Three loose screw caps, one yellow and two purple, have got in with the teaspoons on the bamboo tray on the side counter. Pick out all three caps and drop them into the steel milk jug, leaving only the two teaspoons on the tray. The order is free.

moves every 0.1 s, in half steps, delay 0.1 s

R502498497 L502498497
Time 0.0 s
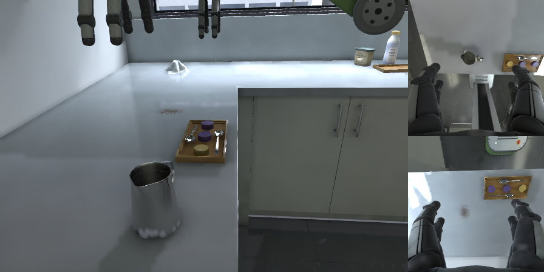C525 R504522482500600500488500401126t518426647i518574647m482574647r482426647e570485449 L469510366500600500511500599126t518574647i518426647m482426647r482574647e539473346

R502504494502504501500t500506500i500494500m500494500r500506500 L501492498500500503500
R500516490503508505500t500512500i500489500m500489500r500511500 L498480499502500504500
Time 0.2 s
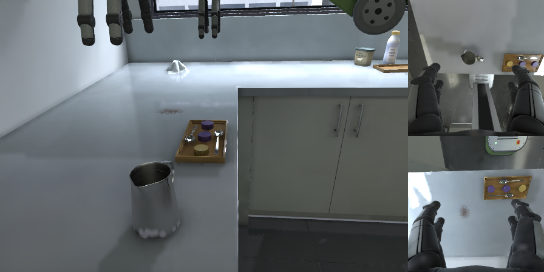C525 R504522482500600500487500401126t518428647i518572647m482572647r482428647e570486449 L469509366499600500511500599126t518574647i518426647m482426647r482574647e539473346

R499530482505514509500t500511500i500489500m500489500r500511500 L496464499502500507500
R497540475507520511500t500509499i500490499m500490499r500510499 L493450499503500510500
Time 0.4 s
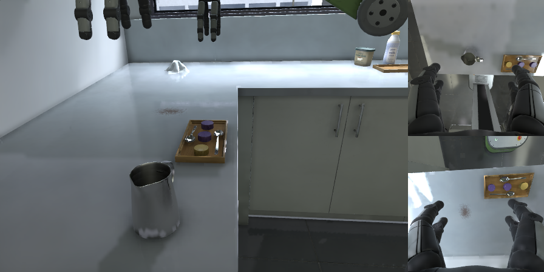C525 R504526481496600502482502402110t518437647i518563647m482563647r482437647e571491447 L468506366497600501511500599126t518574647i518426647m482426647r482574647e539471346

R494550472507526513500t500506500i500489500m500489500r500511500 L492440501503500512500
R492558471510528516500t500505500i500489500m500489500r500511500 L492434501504500514500
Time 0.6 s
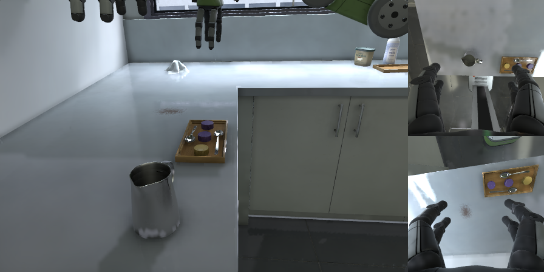C525 R503531478492600506473503404100t518441647i518557647m482557647r482443647e573499445 L466499366493600502511499599126t518574647i518426647m482426647r482574647e539468346

R495564468510530516500t500505500i500488500m500488500r500512500 L494428501504500514500
R495564468509530517500t500507500i500489500m500489500r500511500 L496426499504500514500
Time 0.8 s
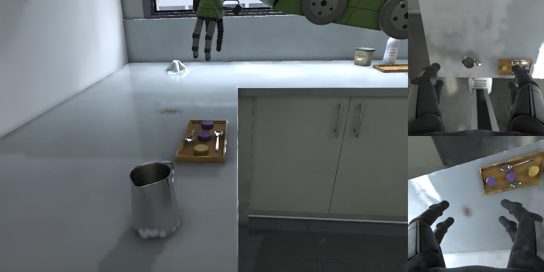C525 R502538475487599511462505408090t518444647i518550647m482550647r482450647e575509442 L465492367488599503511498599126t518574647i518426647m482426647r482574647e540464346

R492564471509530517500t500508500i500489500m500489500r500511500 L496426499503500515500
R494564472509530517500t500508500i500488500m500488500r500512500 L497428500503500515500
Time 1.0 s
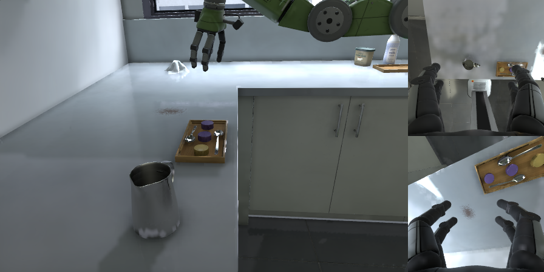C525 R501546472482597516451506413078t518449647i518544647m482544647r482456647e578518439 L464484367482598505511497599126t518574647i518426647m482426647r482574647e540461346

R495564473512530517500t500509500i500489500m500489500r500511500 L500428500504500514500
R494566475512530517500t500509500i500495500m500495500r500505500 L501428498504500514500
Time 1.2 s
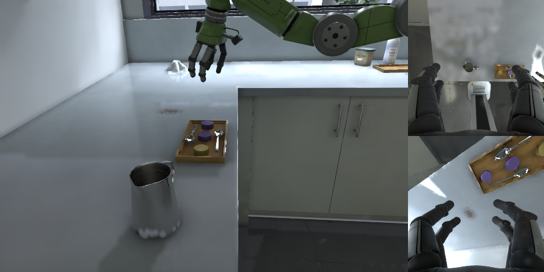C525 R500553469479595523441506420066t518455647i518536647m482536647r482464647e581525436 L464476367477597506512496599126t518574647i518426647m482426647r482574647e540457346

R496566476509530517500t500509500i500496500m500496500r500504500 L504432498504500514500
R496566479509532517500i500499500m500499500r500501500 L505442497503500512500
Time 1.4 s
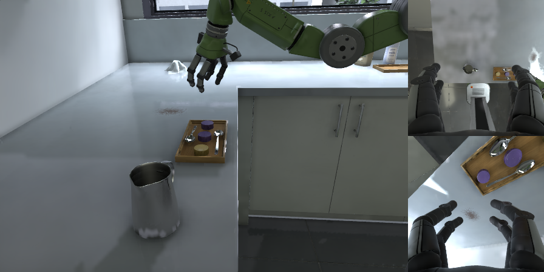C525 R499560467476593529432505427058t518461647i518534647m482534647r482466647e584531433 L463468367472596508512495599126t518574647i518426647m482426647r482574647e541454345

R498562483509528517500t500507499i500485497m500485497r500515497 L505454497503500510500
R499556489509524515500t500502500i500499500m500499500r500501500 L504466498502500507500
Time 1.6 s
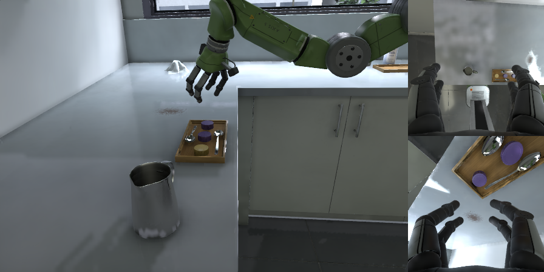C525 R498568465474590535424503435051t518464647i518531646m482531646r482469646e587536431 L464463367469595509512495599126t518574647i518426647m482426647r482574647e542451345

R501542493507518511500t500504499i500496499m500496499r500504499 L504480498
R501528496504512508500t500502500i500506501m500506501r500494501
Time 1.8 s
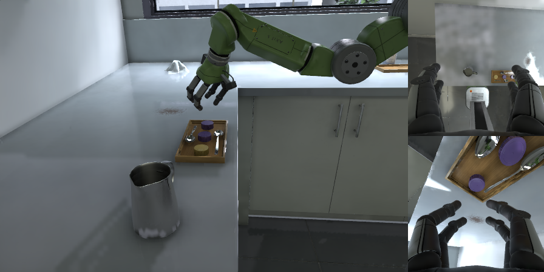C525 R498573464473588540419501441047t518466646i518529646m482529646r482471646e589538430 L464460367467594509512495599126t518574647i518426647m482426647r482574647e542450345

R503518500502508504500
R503510500500504503500
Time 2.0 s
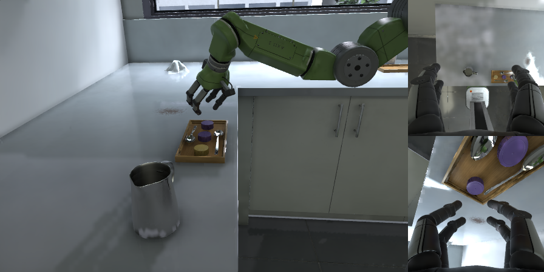C525 R498575465473587541417501444047t518468646i518531646m482531646r482469646e590539429 L464460367467594509512495599126t518574647i518426647m482426647r482574647e542450345

R501502498502502501500
hold
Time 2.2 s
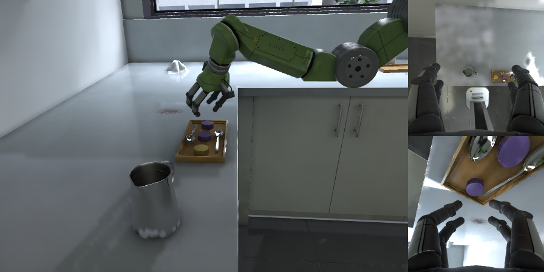C525 R498576464473587542417500445048t518468646i518532647m482532647r482468647e590539429 L464460367467594509512495599126t518574647i518426647m482426647r482574647e542450345

hold
hold
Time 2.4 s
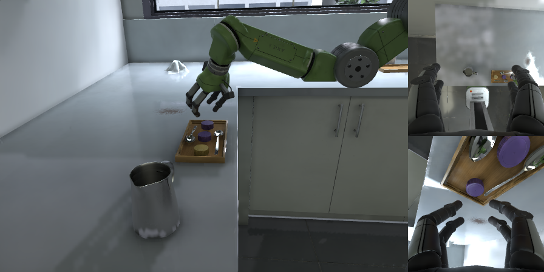C525 R498575464473587542417500445048t518468646i518532647m482532647r482468647e590539429 L464460367467594509512495599126t518574647i518426647m482426647r482574647e542450345

hold
R503498500 L506498499
R504498498
hold
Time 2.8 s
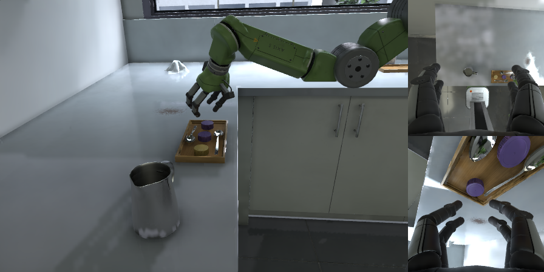C525 R498575464473587542417501445048t518468646i518532647m482532647r482468647e590539429 L464460367467594509512495599126t518574647i518426647m482426647r482574647e542450345

R503496500 L504498498
hold
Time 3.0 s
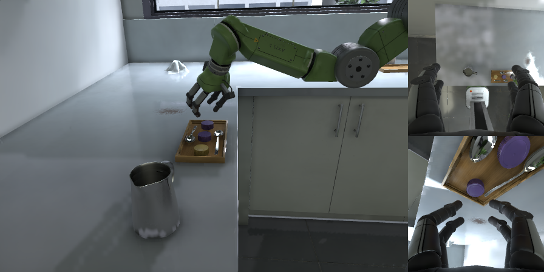C525 R498575464473587542417500445048t518468646i518532647m482532647r482468647e590539429 L464460367467594509512495599126t518574647i518426647m482426647r482574647e542450345

hold
R504516498499500502500
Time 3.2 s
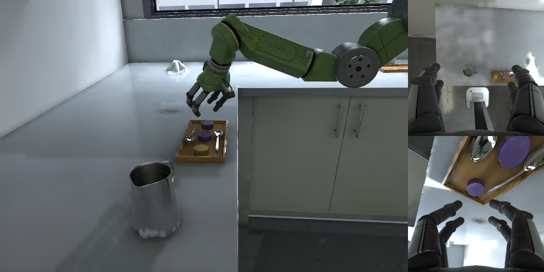C525 R498575464473587542416501445048t518468646i518532647m482532647r482468647e590539429 L464460367467594509512495599126t518574647i518426647m482426647r482574647e542450345

R504534498
R504538498
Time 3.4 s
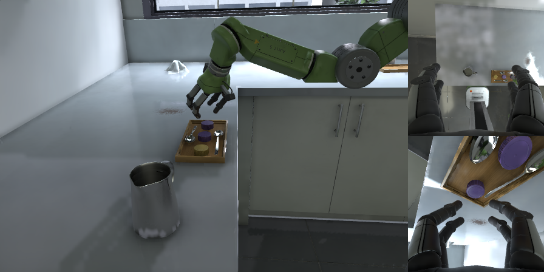C525 R498579464473587541416500445048t518468646i518532647m482532647r482468647e591541429 L464460367467594509512495599126t518574647i518426647m482426647r482574647e542450345

R501532498
R501524498
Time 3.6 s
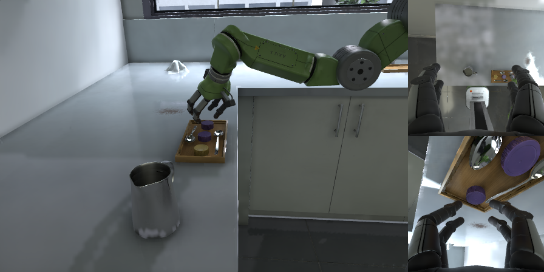C525 R498583464473587541416500445048t518468646i518532647m482532647r482468647e591542429 L464460367467594509512495599126t518574647i518426647m482426647r482574647e542450345

R503514500
hold
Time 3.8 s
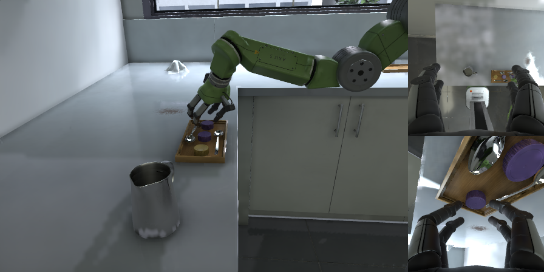C525 R498585464473587541416500445048t518468646i518532647m482532647r482468647e592542429 L464460367467594509512495599126t518574647i518426647m482426647r482574647e542450345

hold
R501498498
hold
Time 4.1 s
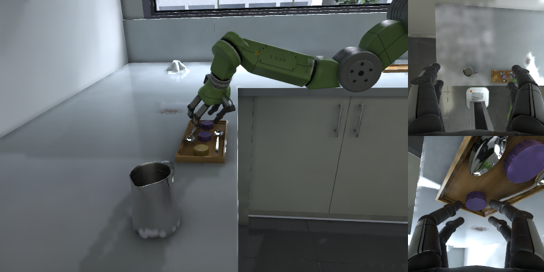C525 R498585464472587541416500445048t518468646i518532647m482532647r482468647e592542429 L464460367467594509512495599126t518574647i518426647m482426647r482574647e542450345

Rt500508500i500491500
Ri500490500
Ri500490500
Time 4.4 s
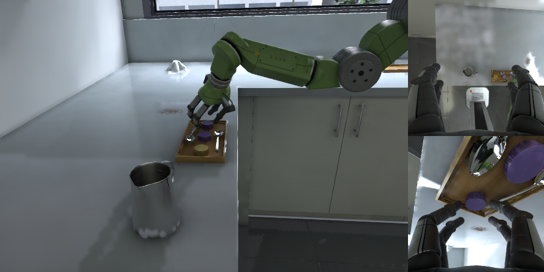C525 R498585464472587541416500445040t518472646i518528647m482532647r482468647e592542429 L464460367467594509512495599126t518574647i518426647m482426647r482574647e542450345

Ri500490500
Rt500503500i500490500
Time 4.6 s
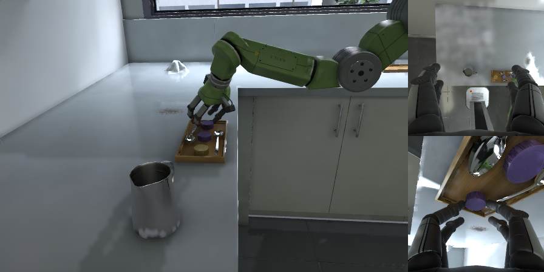C525 R498585464472587541417500445035t518474647i518525647m482532647r482468647e592542429 L464460367467594509512495599126t518574647i518426647m482426647r482574647e542450345

Rt500505500i500489499
Rt500508499i500487497
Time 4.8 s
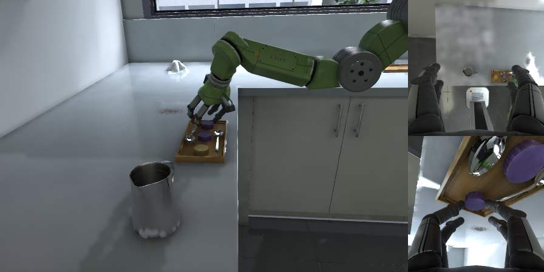C525 R498585464472587541417500445034t518473647i518523648m482532647r482468647e592542429 L464460367467594509512495599126t518574647i518426647m482426647r482574647e542450345

Rt500511498i500484495
Rt500513497i500484495
Rt500514496
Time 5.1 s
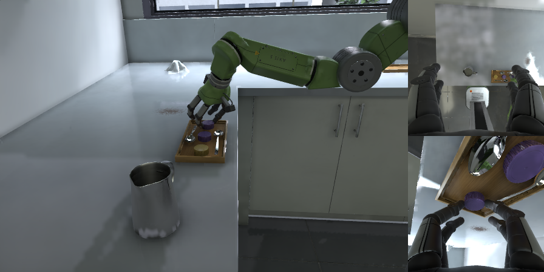C525 R498585464472587541416500445033t518473648i518522648m482532647r482468647e592542429 L464460367467594509512495599126t518574647i518426647m482426647r482574647e542450345

hold
hold
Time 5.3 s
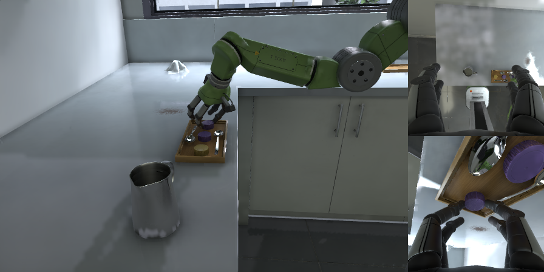C525 R498585464472587541417500445033t518474647i518523648m482532647r482468647e592542429 L464460367467594509512495599126t518574647i518426647m482426647r482574647e542450345

R501482496
R500462487
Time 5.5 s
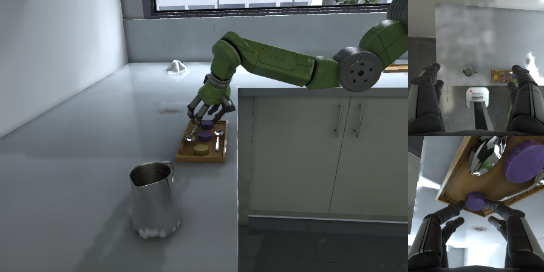C525 R498585464473587541416500445033t518474647i518523648m482532647r482468647e592542429 L464460367467594509512495599126t518574647i518426647m482426647r482574647e542450345

R495446471500498500500
R490440451500496500500
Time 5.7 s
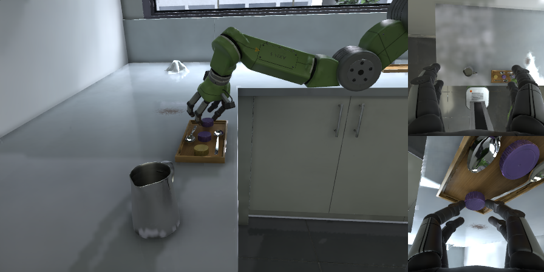C525 R498580462472587541417500445033t518474647i518523648m482532647r482468647e591540428 L464460367467594509512495599126t518574647i518426647m482426647r482574647e542450345

R483440431500494500500
R480446415500492500500
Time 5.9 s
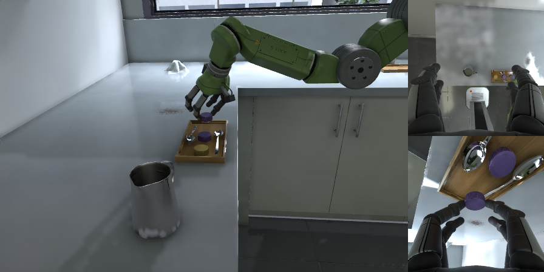C525 R496573456471587541418499443033t518474647i518523648m482532647r482468647e588539427 L464460367467594509512495599126t518574647i518426647m482426647r482574647e542450345

R479454407500490500500
R479460404500488500500
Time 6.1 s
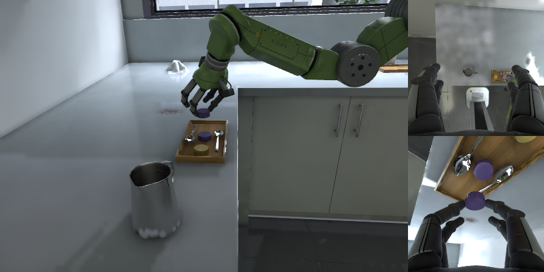C525 R494567446470586540420499440033t518474647i518523648m482532647r482468647e586537424 L464460367467594509512495599126t518574647i518426647m482426647r482574647e542450345

R477466403500488500500
R476468402500490500500
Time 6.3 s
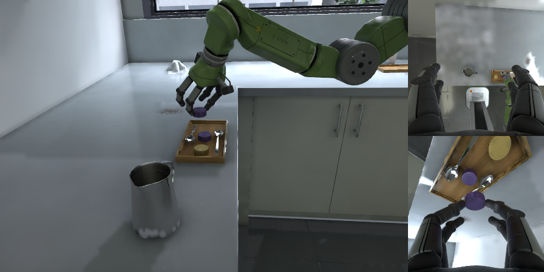C525 R491563436468586539423500437033t518474647i518523648m482532647r482468647e583535421 L464460367467594509512495599126t518574647i518426647m482426647r482574647e542450345

R477472400498490499500
R477476400498490499500
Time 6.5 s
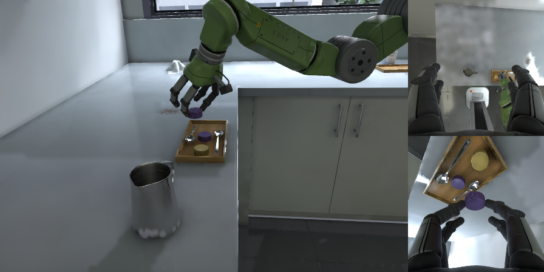C525 R488560425467586538425500434033t518474647i518523648m482532647r482468647e579532417 L464460367467594509512495599126t518574647i518426647m482426647r482574647e542450345

R477480400500488500500
R477482400500488500500
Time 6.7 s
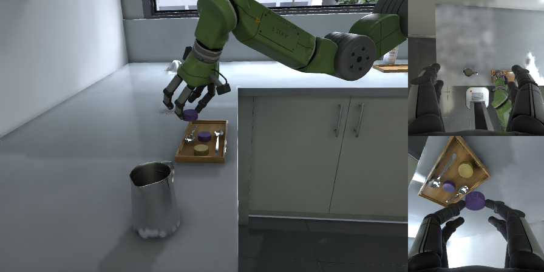C525 R485558413466586537427501431033t518474647i518523648m482532647r482468647e575530412 L464460367467594509512495599126t518574647i518426647m482426647r482574647e542450345

R478484399499490502500
R478484399499490502500
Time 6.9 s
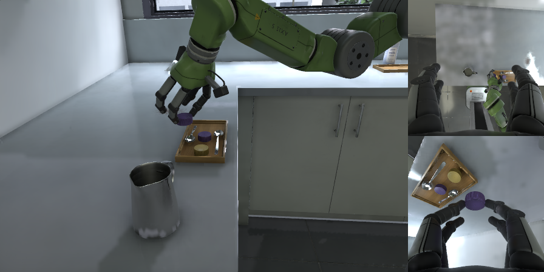C525 R483556402464586536430501428033t518474647i518523648m482532647r482468647e571527407 L464460367467594509512495599126t518574647i518426647m482426647r482574647e542450345

R478488399499488502500
R477490400497488500500
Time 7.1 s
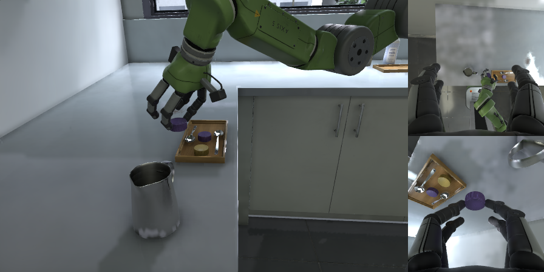C525 R480555391463586534433501426033t518474647i518523648m482532647r482468647e568524402 L464460367467594509512495599126t518574647i518426647m482426647r482574647e542450345

R475492399497488500500
R477494400499488502500
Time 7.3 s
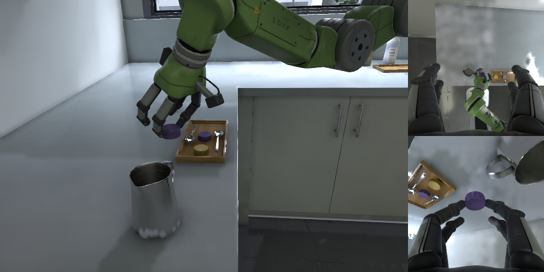C525 R477554380462587533436501423033t518474647i518523648m482532647r482468647e564520396 L464460366467594509512495599126t518574647i518426647m482426647r482574647e542450345

R480500413499492502500
R484504426
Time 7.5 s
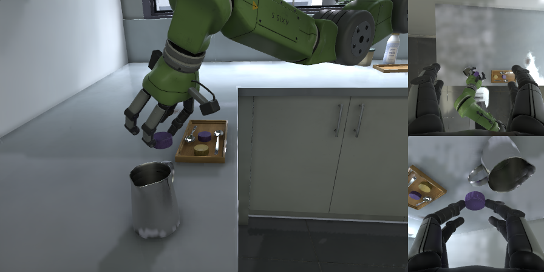C525 R474554369461586532439501421033t518475647i518523648m482532647r482468647e561515390 L464460366467594509512495599126t518574647i518426647m482426647r482574647e542450345

R490506449497496500500
R494508469
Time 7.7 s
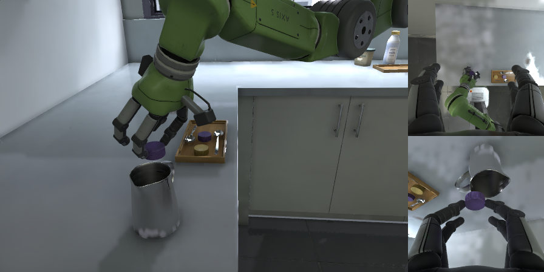C525 R472554361461586531440501420033t518475647i518523648m482532647r482468647e559512386 L464460366467594509512495599126t518574647i518426647m482426647r482574647e542450345

R498508486
R500504497499500502500
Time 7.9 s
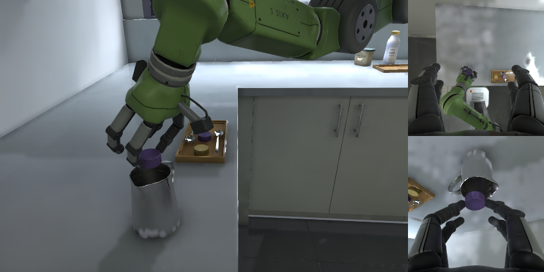C525 R471556358460587530440501420033t518475647i518523648m482532647r482468647e558511385 L464460366467594509512495599126t518574647i518426647m482426647r482574647e542450345

R502502501
hold
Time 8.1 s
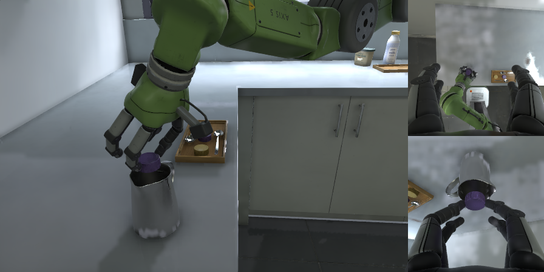C525 R471556358460586530440501420033t518475647i518523648m482532647r482468647e558511385 L464460366467594509512495599126t518574647i518426647m482426647r482574647e542450345

hold
hold
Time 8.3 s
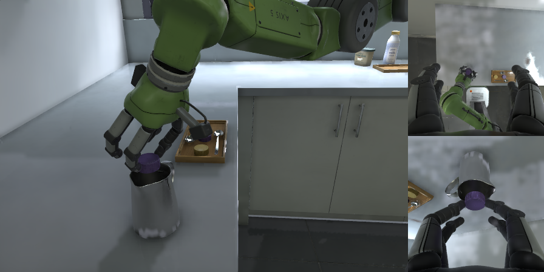C525 R471556357460587530440500420033t518475647i518523648m482532647r482468647e558511385 L464460366467594509512495599126t518574647i518426647m482426647r482574647e542450345

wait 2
R502498504
R502496507
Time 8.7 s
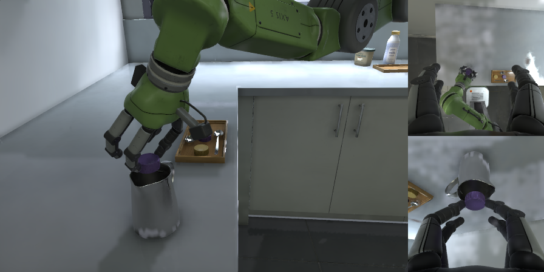C525 R471556358460586530440500420033t518475647i518523648m482532647r482468647e558511385 L464460366467594509512495599126t518574647i518426647m482426647r482574647e542450345

hold
R503498502
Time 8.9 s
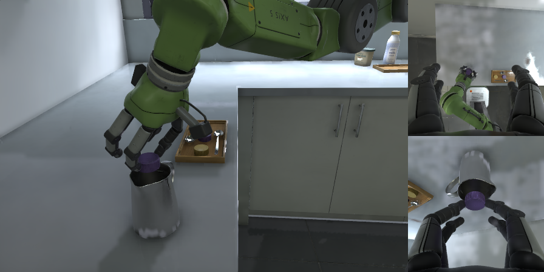C525 R471556358460587530440500420033t518475647i518523648m482532647r482468647e558511385 L464460366467594509512495599126t518574647i518426647m482426647r482574647e542450345

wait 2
Rt500487499i500512500
Rt500481499
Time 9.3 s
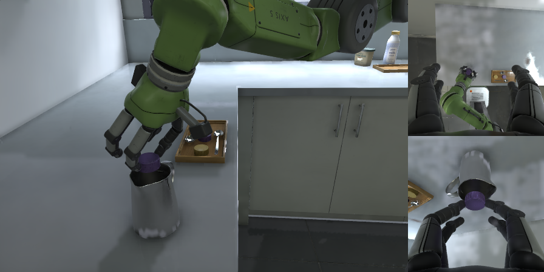C525 R471556358460587530440500420033t518474647i518523648m482532647r482468647e558511385 L464460366467594509512495599126t518574647i518426647m482426647r482574647e542450345

Rt500480499i500512500
Rt500495500i500507499
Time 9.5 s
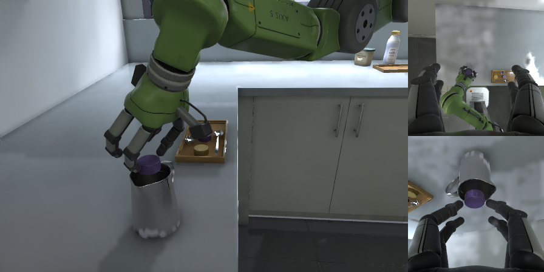C525 R471556358460586530440500420055t518461646i518532648m482532647r482468647e558511385 L464460366467594509512495599126t518574647i518426647m482426647r482574647e542450345

Rt500507500i500501499
Rt500510501i500498499
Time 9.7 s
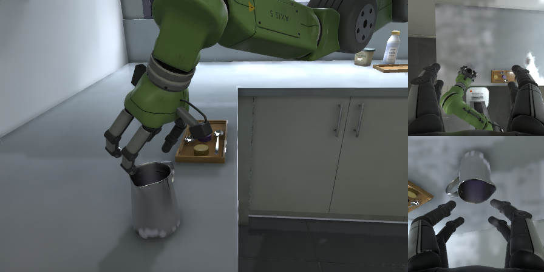C525 R471556358460586530440500420062t518457646i518535648m482532647r482468647e558511385 L464460366467594509512495599126t518574647i518426647m482426647r482574647e542450345

Rt500507500
Rt500504500i500498499
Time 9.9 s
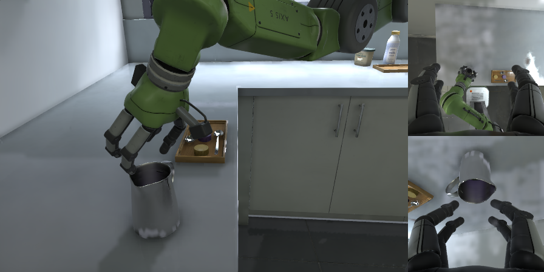C525 R471556358460586530440500420054t518464647i518534647m482532647r482468647e558511385 L464460366467594509512495599126t518574647i518426647m482426647r482574647e542450345

hold
hold
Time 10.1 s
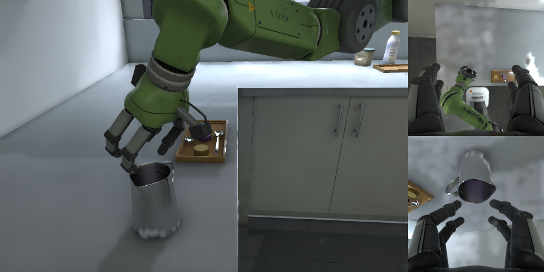C525 R471556358460586530440500420049t518467647i518532647m482532647r482468647e558511385 L464460366467594509512495599126t518574647i518426647m482426647r482574647e542450345

hold
R508490516
R514484537
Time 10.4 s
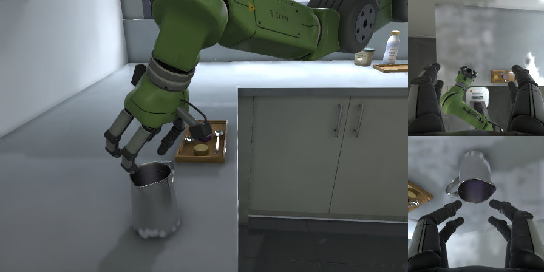C525 R472555359460586530440500420049t518467647i518532647m482532647r482468647e559512386 L464460366467594509512495599126t518574647i518426647m482426647r482574647e542450345

R524488560500504500500
R529494579500510500500
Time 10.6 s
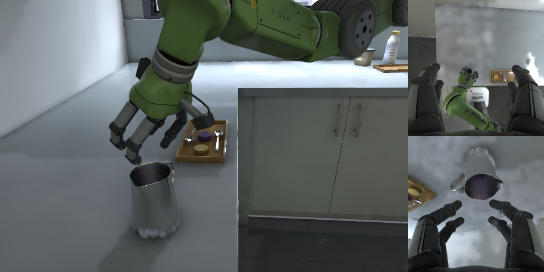C525 R474554365460586530440500420049t518467647i518532647m482532647r482468647e561516390 L464460366467594509512494599126t518574647i518426647m482426647r482574647e542450345

R532502594500516500500
R536508603501518498500
